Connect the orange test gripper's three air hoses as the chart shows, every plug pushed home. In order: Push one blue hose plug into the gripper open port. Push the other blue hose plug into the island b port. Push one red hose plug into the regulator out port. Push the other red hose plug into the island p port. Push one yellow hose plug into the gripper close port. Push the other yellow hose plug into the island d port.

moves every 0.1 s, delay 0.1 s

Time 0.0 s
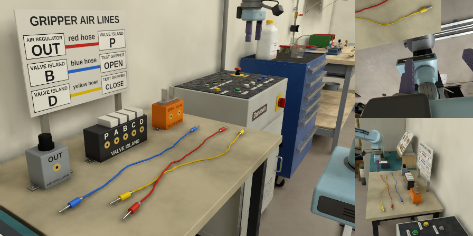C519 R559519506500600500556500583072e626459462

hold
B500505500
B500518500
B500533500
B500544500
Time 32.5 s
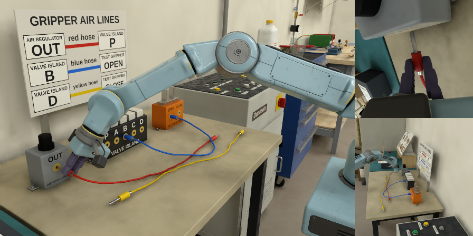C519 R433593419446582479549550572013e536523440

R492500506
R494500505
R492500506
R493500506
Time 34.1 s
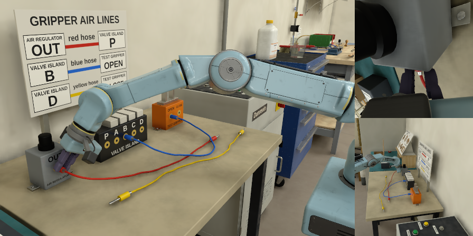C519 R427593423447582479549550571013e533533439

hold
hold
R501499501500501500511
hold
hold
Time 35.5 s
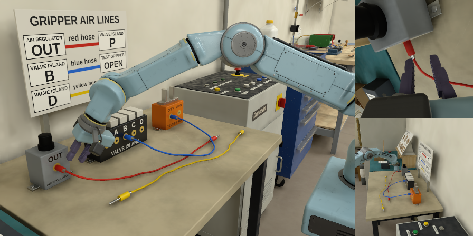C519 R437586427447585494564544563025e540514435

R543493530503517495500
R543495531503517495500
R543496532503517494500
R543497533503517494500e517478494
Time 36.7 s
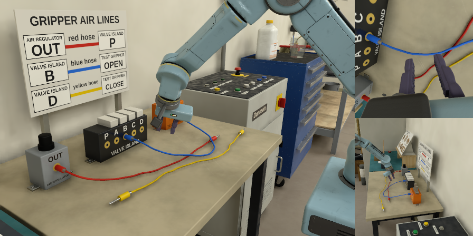C519 R492582469480593531598521500031e561484429

R542506534499517494500
R542507535499517494500
R542508534498517494500
R541511534498517494500
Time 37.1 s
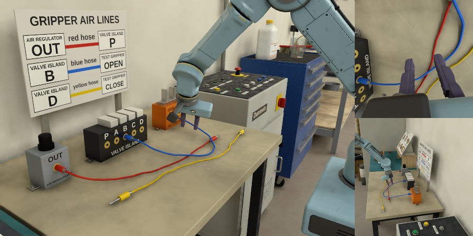C519 R510584484497594533596512475031e563483434

R537512531498517495500
R532514526498517495500
R524515519497515495500
R515514512497512496500e493510516
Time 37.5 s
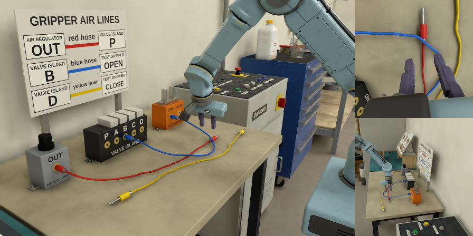C519 R526590498512595529587504451031e561485442

R507509506499507498500
hold
hold
hold
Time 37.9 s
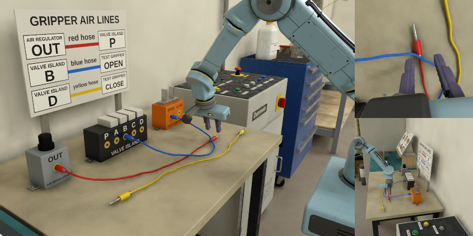C519 R530594501519595525581500441031e559488446

R504502506
R508504512
R510509515
R509514514499501501500
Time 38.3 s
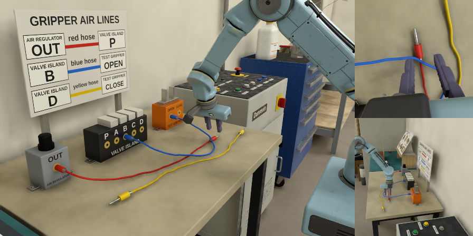C519 R532594504519595525581500441031e559489447

R507518510
R505518506500500500500
R500514500
R497509496
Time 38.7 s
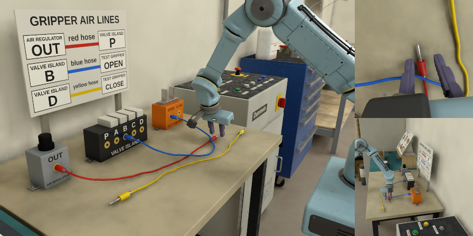C519 R535601508518595524580500440031e557492452

R495505493
R493503491
R493501491
R495500493
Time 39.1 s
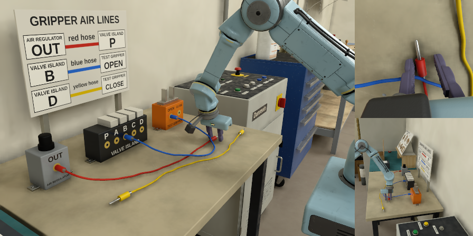C519 R533604506518595524580500441031e555494451

R497501496
hold
hold
R500500500500500500469
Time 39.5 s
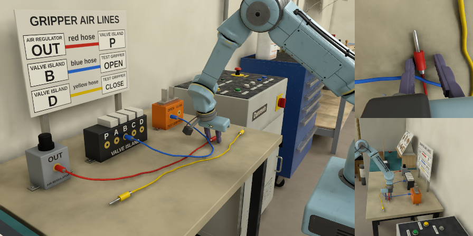C519 R531605504518595524580500441031e554495450

hold
hold
hold
hold
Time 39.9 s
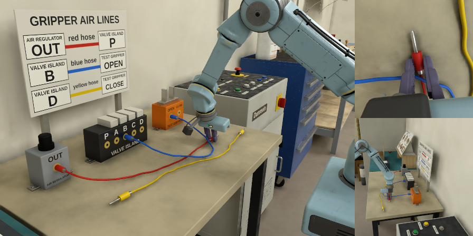C519 R531605504518595524580500441014e554495450

hold
hold
hold
R507496495
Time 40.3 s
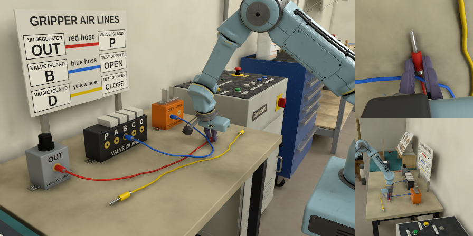C519 R531605504518595524580500441013e554495450

R513491488
R518487480
R520487474
R520487467
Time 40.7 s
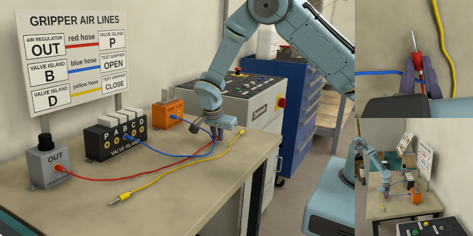C519 R537601498518595524580500441013e558490446

R517487462500499500500
R510488458500495500500
R503490457500489500500
R495490457500485499500
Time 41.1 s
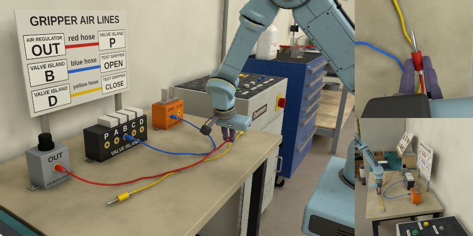C519 R543595481516595526584500445013e564481434

R487489458500483500500
R480488460500482500500e514491479
R475488464500481500500
R469488469500481500500
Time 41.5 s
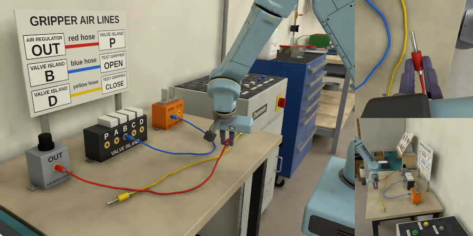C519 R536590461508595530596500472013e572476421

R465489473500481500500
R463489477500481500500
R461489481500481500500
R459488485500481500500
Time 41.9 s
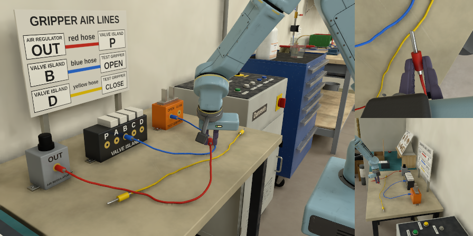C519 R522585452501595531600500497013e572476418

R458488488500482500500
R458488491499482500500
R458488494499481501500
R457489498500481501500
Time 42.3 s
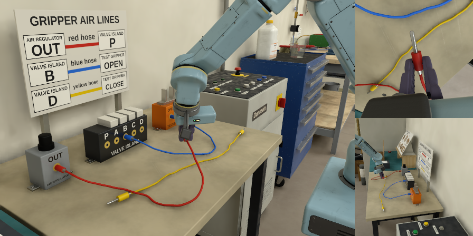C519 R504580447493595529597500525013e569478419

R457491501500481501500
R457494504500481500500
R457496508500481500500
R457499510500481501500
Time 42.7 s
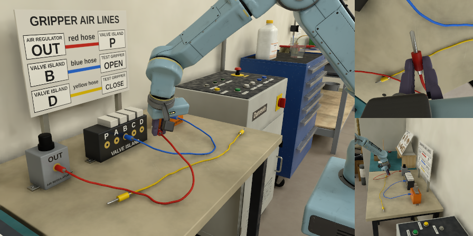C519 R486576447485595526586500551013e562483424

R459501512500482501500
R462503513500482501500
R467503512500482500500
R475503510500483500500
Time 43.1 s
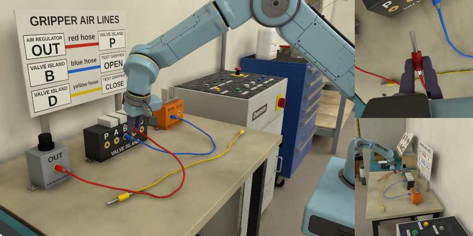C519 R469577452478595521569500573013e554492432

R482502507500486501500
R491501503
R497501501500498500500
hold
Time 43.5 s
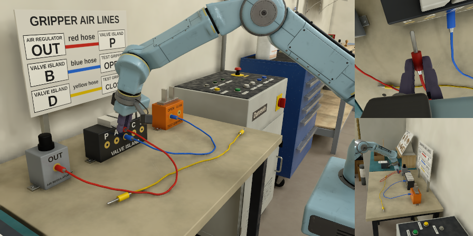C519 R462578454474595517556500583013e550498438

hold
R499508499
R498518498
R497525497
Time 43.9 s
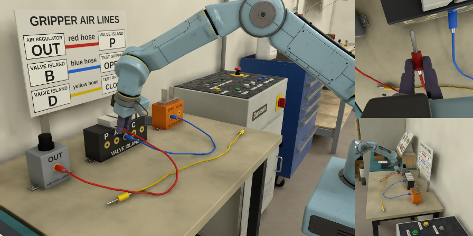C519 R462580454475595517556500583013e549499438

R497526498
R498524500
R498521501
R497513501
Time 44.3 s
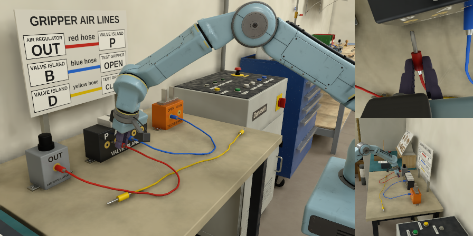C519 R460591454475595517556500583013e545504438

R497508502
R496503503
R495501504
R493500505
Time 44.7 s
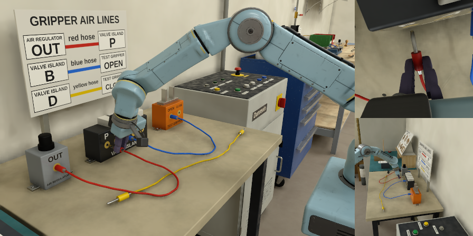C519 R459594455475595517556500583013e544507439

R491500507
R491500506
R492500505
R493500505500500501500
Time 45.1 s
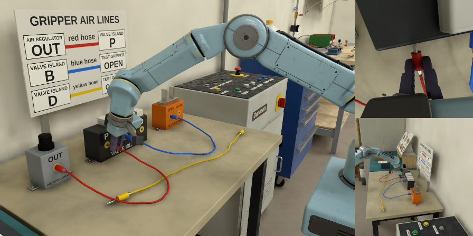C519 R456594457475595517556500583013e542511440

R492500506
R493500505
R492500505
R491500506
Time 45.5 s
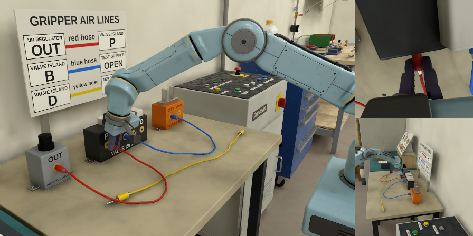C519 R454594458475595517557500582013e541513441

R489501507
R489501508
R492500506
R493500505
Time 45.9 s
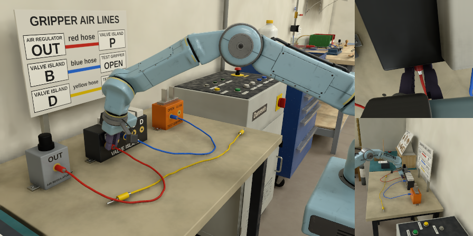C519 R452594459475595517556500583013e540516442

hold
hold
R497500502
R501500500
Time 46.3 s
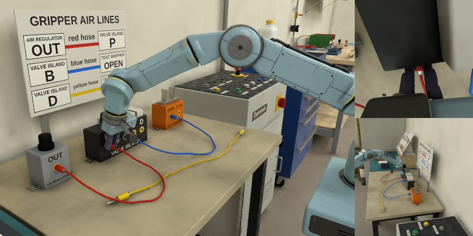C519 R452594459476596517557500582013e539517442

R501500499
hold
hold
R501500499500500500512
hold
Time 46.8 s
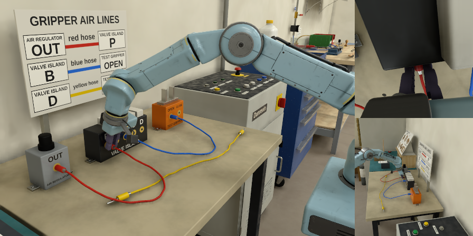C519 R452594459474595517556500583013e540515442

hold
hold
hold
hold
R505489498
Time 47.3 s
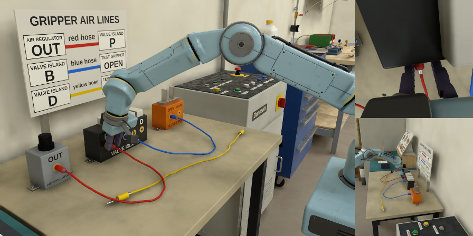C519 R452594459474595517556501583025e540515442

R511478495500501500500
R518468495500505500500
R525466498500510499505
R534466503500514500500
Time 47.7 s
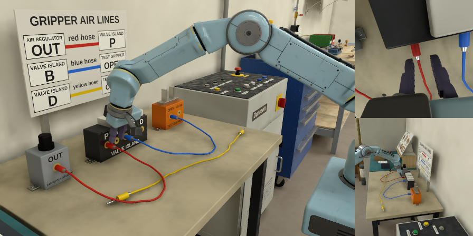C519 R456586458475595518559501581025e544507440

R542470508500516500500
R546476514500517499500
R548482518500517499500
R548489522500517499500
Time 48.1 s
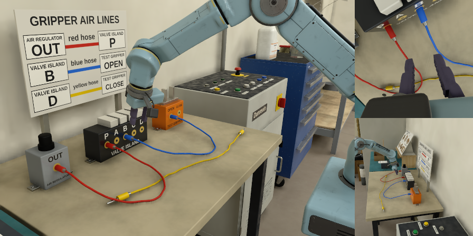C519 R473573461479595523575500566030e556490436

R549493525500517499500
R549497527500518500500
R549500528500518500500
R548504529500517499500
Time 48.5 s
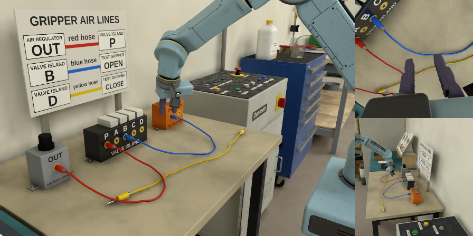C519 R494569472486595527590501545030e567479436

R546506529500517499500e516489509
R546508530500517499500
R546509531500517499500
R545511530500517500500
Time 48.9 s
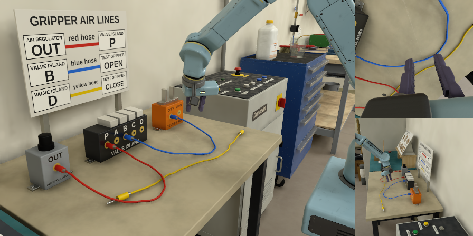C519 R514572485494595530598500520030e575474439

R545512530500517500500
R544515531500517499500
R543517531500517499500
R543519531500517500500
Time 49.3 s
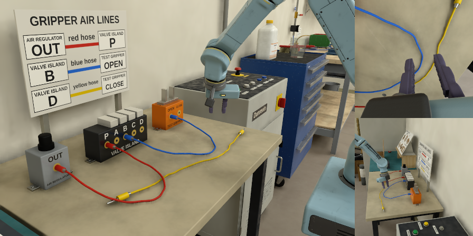C519 R534577498502595530600500495030e577473444

R542520530500517500500
R537521528500517500500
R531522524500517500500
R522520517500515499500
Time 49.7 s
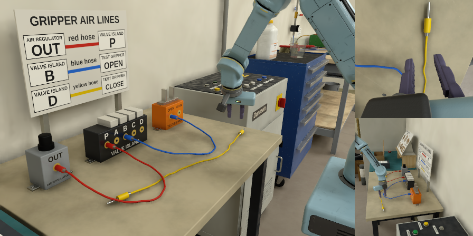C519 R551586512509595529595500469030e576476453

R514517510500512499500
R506510504501507500500
R502504501
R500500500500500500500
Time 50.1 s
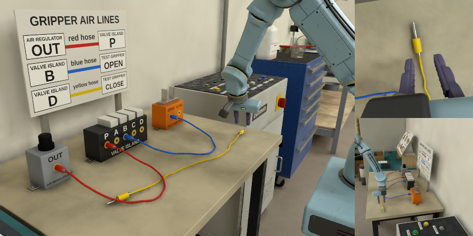C519 R558593517515595527588500453030e571481457

hold
hold
R500506503
R502513506
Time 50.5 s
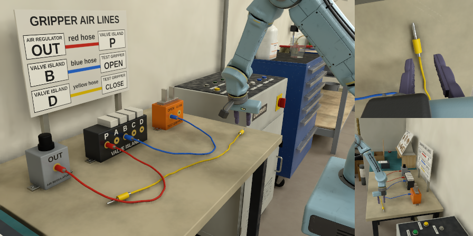C519 R558593517515595527588500453030e571482458

R503518508
R502519507
R501517504
R501514502
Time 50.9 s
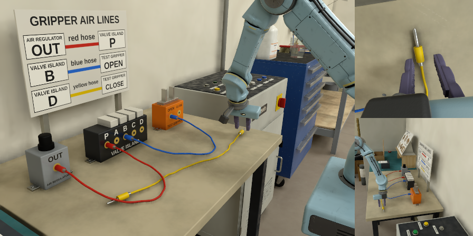C519 R559600520515595527588500453030e568485462

R500509500
R500505500
R500502500
hold
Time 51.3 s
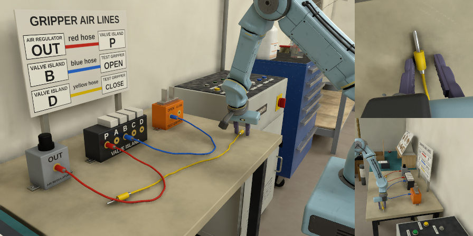C519 R559604520515595527588500453030e566488464

R500500499500500500470
hold
R500500500
hold
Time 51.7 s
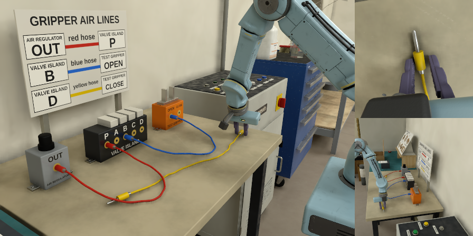C519 R559605520515595527588500453014e566488464

hold
hold
hold
hold
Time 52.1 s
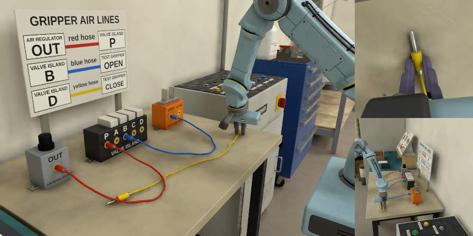C519 R559605520515595527588500453013e566488464

R504493506500494500500
R509486512500488500500
R514479518500485501500
R517476522500483500500
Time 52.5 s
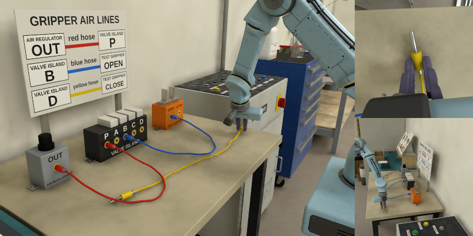C519 R561601523511595529593500463013e570486466

R520475527500482500500
R521476532500482500500
R520478536500481500500
R516479538500481500500
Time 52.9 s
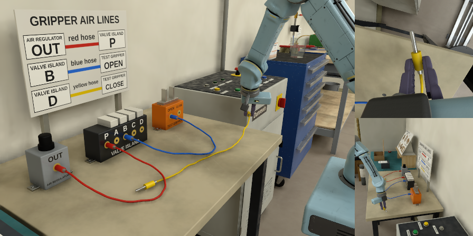C519 R570590536503595531599500490013e586478473

R506480539500481501500
R493481537500482501500
R477483530500482500500
R464486521500481500500
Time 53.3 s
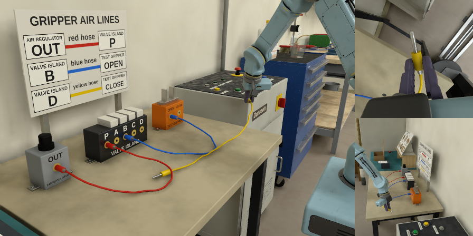C519 R570581552494595530598500518013e601478483

R457492510500481500500
R455497500501481501500
R455502491501481501500
R455505485500481500500
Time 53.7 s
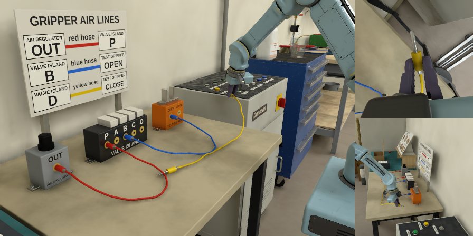C519 R551578555486595528589500545013e600482489

R457509483500482500500
R459510483500482500500
R461511484500481500500
R466511487500482501500
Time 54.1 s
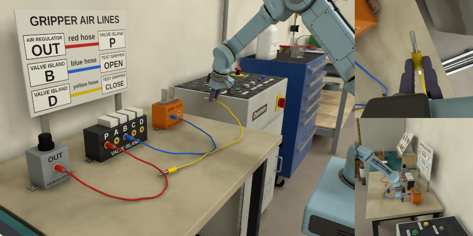C519 R531583547479595522571500571013e592488492

R474509490500484501500
R482506493500487500500
R491503496500492500500
R497501499
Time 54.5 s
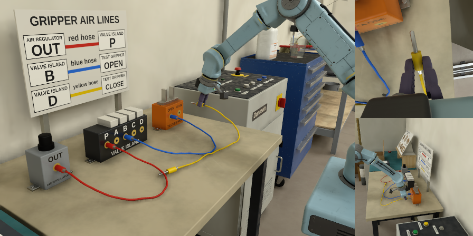C519 R523586543475595517556500583013e590492494

hold
hold
R496504495
R492507489e494502499
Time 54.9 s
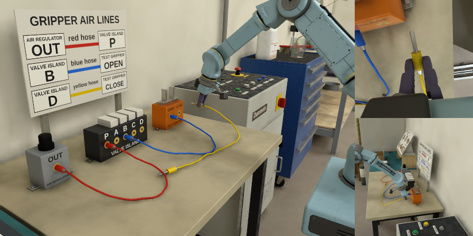C519 R523586543474595517556500583013e590492495

R488510485
R487511485
R486512486
R487512489
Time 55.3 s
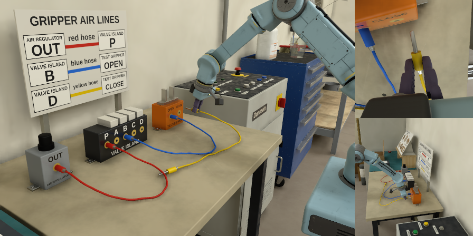C519 R517590537474595517556500583013e586493493

R490509494
R492506499
R494502503
R494501504
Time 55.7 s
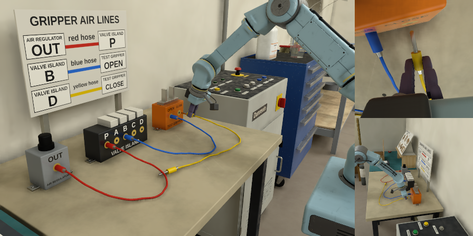C519 R513594535474595517556500583013e582496493

R492500505
R491500506
R491499506
R493500505
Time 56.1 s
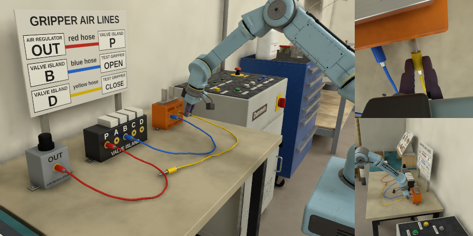C519 R510594537474595517556500583013e580498494

R493500505
R492500505
R493500505
R493500505
